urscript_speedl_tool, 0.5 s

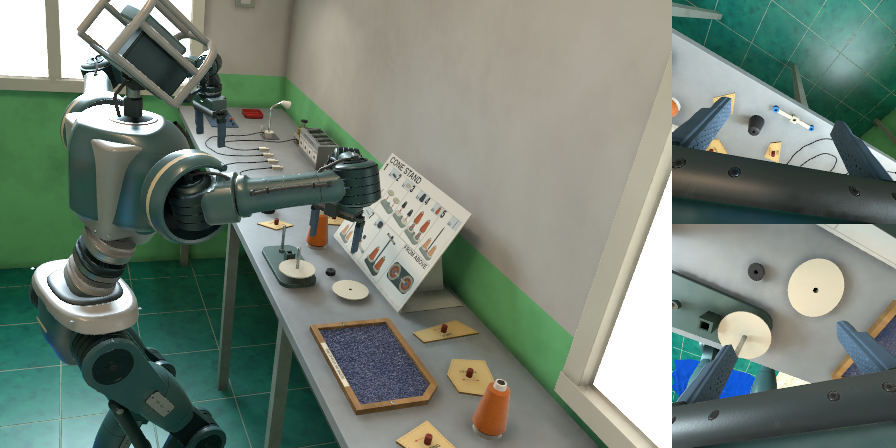R 91 721 1475, -1 100 -1, 86 1 -52, 110. L -280 613 1823, 6 100 5, -64 0 77, 110. Base. Camera 861, 6 42 91, 99 -13 0

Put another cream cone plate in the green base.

speedl(in_tool([0.035, 0.100, 0.150, -0.01, 0.02, 0.25]), a=5) # right
rq_move(0) # right
speedl(in_tool([0.000, 0.000, 0.000, 0.00, 0.00, 0.00]), a=5) # left
rq_move(0) # left
set_base([0.000, 0.000, 0.000])
